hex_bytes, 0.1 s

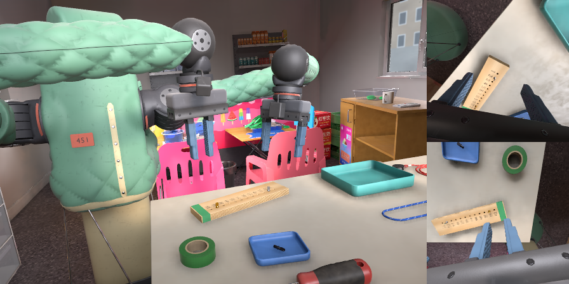R -36 148 552, 0 100 0, -90 0 -44, 22. L 153 192 678, -15 98 -11, 69 3 -72, 84. Camera 301, -2 23 97, 100 8 0

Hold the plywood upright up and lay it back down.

7CA79B8408118147EACBB7C37F08A68177DF8D83C8
